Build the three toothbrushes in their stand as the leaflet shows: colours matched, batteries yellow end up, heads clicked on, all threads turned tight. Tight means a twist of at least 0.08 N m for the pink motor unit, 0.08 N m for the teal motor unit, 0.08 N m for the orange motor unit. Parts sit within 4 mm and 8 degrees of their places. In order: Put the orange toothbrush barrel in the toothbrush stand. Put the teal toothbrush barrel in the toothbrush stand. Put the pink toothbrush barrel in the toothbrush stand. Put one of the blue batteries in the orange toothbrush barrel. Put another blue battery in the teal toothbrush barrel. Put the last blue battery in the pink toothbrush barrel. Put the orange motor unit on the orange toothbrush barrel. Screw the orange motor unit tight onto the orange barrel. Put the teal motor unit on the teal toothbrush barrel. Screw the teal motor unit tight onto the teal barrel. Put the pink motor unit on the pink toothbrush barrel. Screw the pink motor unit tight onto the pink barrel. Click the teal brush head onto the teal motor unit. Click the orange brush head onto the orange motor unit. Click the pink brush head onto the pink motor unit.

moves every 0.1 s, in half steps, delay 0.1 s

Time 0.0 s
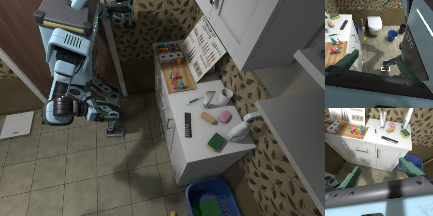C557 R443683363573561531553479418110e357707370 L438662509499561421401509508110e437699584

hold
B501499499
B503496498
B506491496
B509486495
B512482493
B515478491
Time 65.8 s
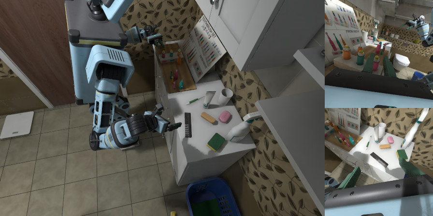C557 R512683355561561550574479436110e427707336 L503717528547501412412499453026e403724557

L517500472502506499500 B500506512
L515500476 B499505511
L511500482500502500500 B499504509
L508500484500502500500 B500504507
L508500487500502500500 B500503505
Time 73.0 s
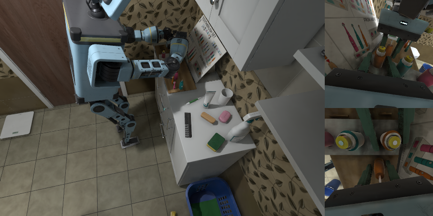C557 R536737509500600500591500542040e513681436 L539730525545521413411500454040e439711554

hold
hold
hold
hold
L500500500500500500460
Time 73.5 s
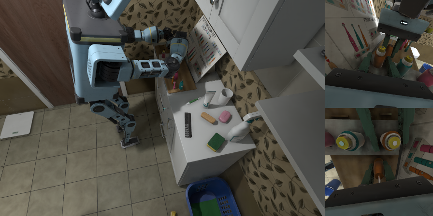C557 R536737509500600500591500542027e513681436 L539730525545521413411500454040e439711554

hold
hold
hold
R500496500
R500472500
R500442503500492500500
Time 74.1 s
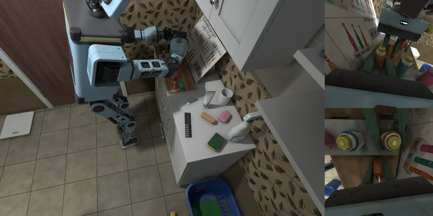C557 R536737509500600500591500542027e513680435 L539730525545521413411500454027e439711554

R501422514500466500500
R503418528498438501500
R507422535497422500500
R505434536497414500500e490454543
R505450536499410498500
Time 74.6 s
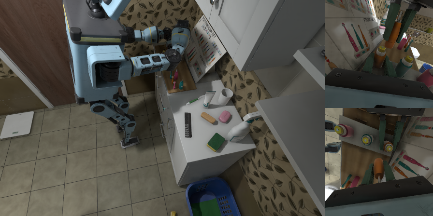C557 R537718514500600500567500574027e514669441 L539730525545521413411500454027e439711554

R506466538499410498500
R508480537499410498500
R507494535497416500500
R504506529497434500500
R503512520499454498500
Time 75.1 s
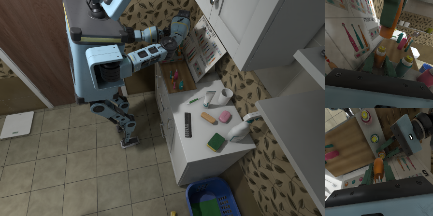C557 R538710524499600500491500600027e508660453 L539730525545521413411500454027e439711555

R502510509502476499500
R501504502
hold
hold
hold
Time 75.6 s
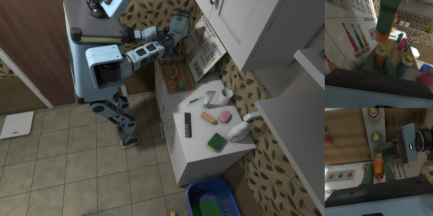C557 R538712526500600501470499595027e505659457 L539730525545521413411500454027e439711555

R497504500
R494508499
R494510499
R496510501
R496510498
R494510499
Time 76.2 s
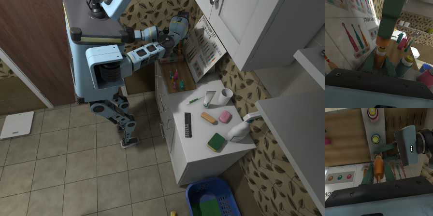C557 R537714527500600501470499595027e506660456 L539730525545521413411500454027e439711555

R496510498
R497510500
R500512500
R500512500
R498512501
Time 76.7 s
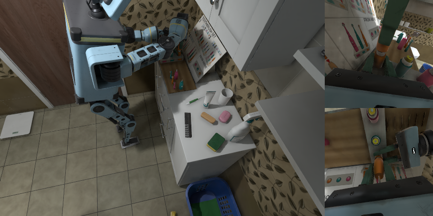C557 R536717526500600501470499595027e506662455 L539730525545521413411500454027e439711555

R500510500
R500508500500498500500
R500500500500500500500
hold
hold
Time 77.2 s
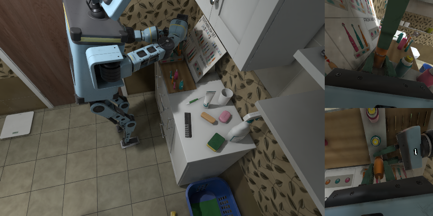C557 R536718526500600501470499595027e506663455 L539730525545521413411500454027e439711555

hold
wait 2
R500500500500526500500
R500500500500556500500
R500500500501582502500
R500500500501598502500
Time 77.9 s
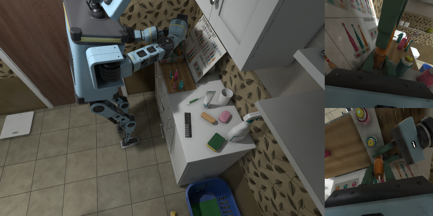C557 R536718526500600500498500600027e506663456 L539730525545521413411500454027e439711555

R500500500503606500500
R498500501504608502500
R500500500504608502500
R498500501504608502500
R498500501504610502500
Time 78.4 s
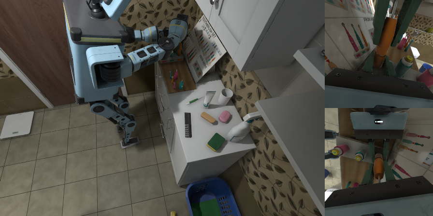C557 R536718526500600500583500556027e505664456 L539730525545521413411500454027e439711555

R498500501504610502500
R498500501504608502500
R498500501504608502500
R498500501504610502500e497512502
R498500501502610503500
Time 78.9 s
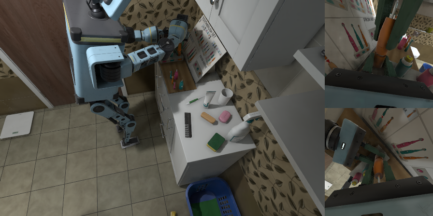C557 R536718526500600501591500458026e505665455 L539730525545521413411500454027e439711555

R498500501504608502500
R498500501504608502500
R498500501504608502500
R500500503504608502500
R500500503504608502500
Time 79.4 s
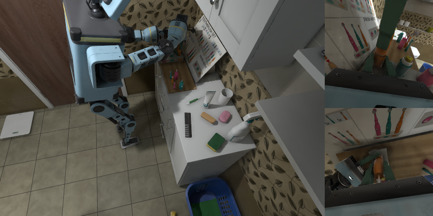C557 R536719526500600500512500401026e504667456 L538730525545521413411501454027e439711555

R500500503504608502500
R498500501506610501500
R500500503506610501500
R500498503506608501500
R500498503506606501500
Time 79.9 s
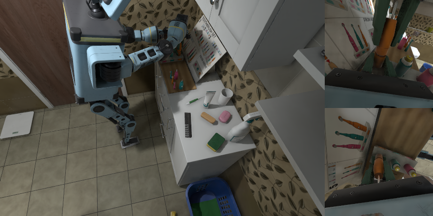C557 R536719526500600500421500438026e503668457 L538730525545521413411501454027e439711555

R500498503504590499500e497514500
R501498502503570500500
R501498502503540500500
R501498502
hold
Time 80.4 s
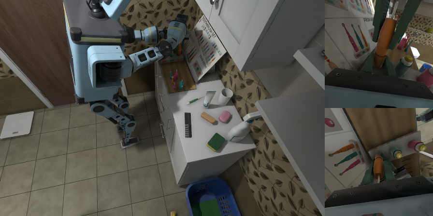C557 R536719526499600500400499496026e502670458 L538730525545521413411501454027e439711555

hold
R500500503502500499510
R500500503502500499509
hold
hold
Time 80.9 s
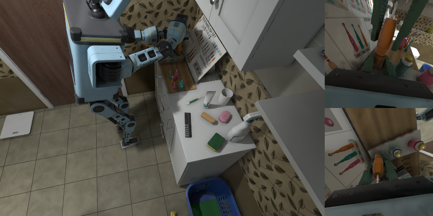C557 R536719527500600501400500496035e502670457 L539730525545521413411500454027e439711555

R502500499500484500500
R502500499499458498500
R502500499499430498500
R500500500497408500500
R500500500497394500500
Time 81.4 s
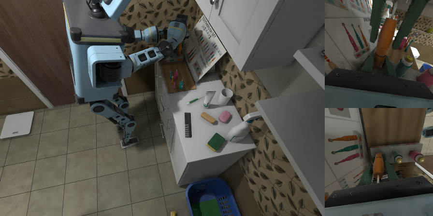C557 R536719526500600501409500459035e503670457 L539730525545521413411500454027e439711555

R500500500497390500500
R502500499497390500500
R500500500499390498500
R500500500499388498500
R500500500497388500500
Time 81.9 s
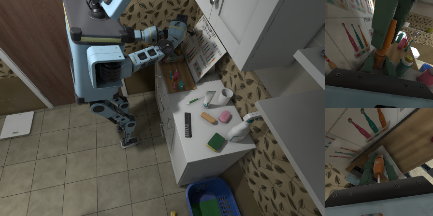C557 R536719526500600501488501401035e504667456 L539730525545521413411500454027e439711555

R500500500497390500500
R500500500497390500500
R500500500499388498500
R500500500499388498500e502502499
R502500499497390500500
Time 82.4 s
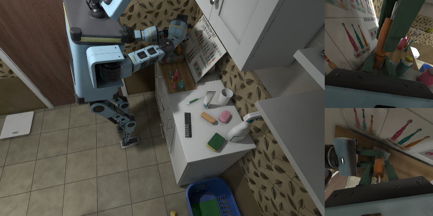C557 R536719526500600501580501440035e505665456 L539730525545521413411500454027e439711555

R500502500497390500500
R500500500497390500500
R500500500497390500500
R500500500499390498500
R500500500499388498500
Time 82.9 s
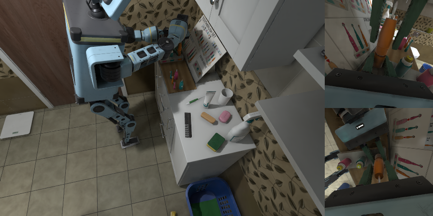C557 R536719526499600500592501539035e505664456 L539730525545521413411500454027e439711555

R502500499497388500500
R500500500497390500500
R500500500497390500500
R500500500497390500500
R500500500497400500500
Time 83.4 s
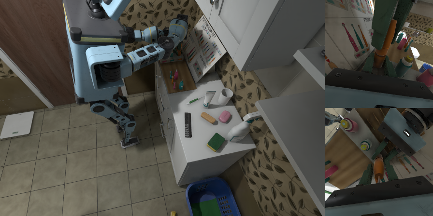C557 R536719526500600500513500599035e505663456 L539730525545521413411500454027e439711555

R500500500499416498500
R500500500500444500488
R502500499498476501500
R500500500
R500500500500500500500
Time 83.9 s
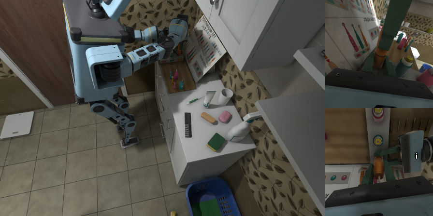C557 R536719526499600500460500592027e506662456 L539730525545521413411500454027e439711555

R500500500500516500500
R500500500500542500495
R500500500503572500500e502510499
R500500500503596500500
R500500500503608500500
